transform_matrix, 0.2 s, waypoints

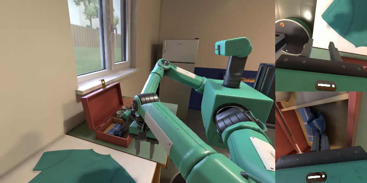R 599 150 38, 58 -1 -82, -82 3 -58, 4. L 393 376 128, -1 0 -100, 100 -1 -1, 44. Base. Camera 290 775 516, 31 -90 -31, -94 -33 2
right matrix: -0.026 -0.817 0.576 0.599 -1.000 0.027 -0.006 0.150 -0.010 -0.576 -0.817 0.038; gripper: 0.004
left matrix: 0.008 1.000 -0.012 0.393 1.000 -0.008 0.000 0.376 0.000 -0.012 -1.000 0.128; gripper: 0.044
base: 0.000 0.000 0.000

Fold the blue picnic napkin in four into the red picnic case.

right matrix: -0.025 -0.820 0.572 0.591 -1.000 0.027 -0.006 0.151 -0.010 -0.572 -0.820 0.035; gripper: 0.010
left matrix: 0.008 1.000 -0.012 0.393 1.000 -0.008 0.002 0.376 0.002 -0.012 -1.000 0.128
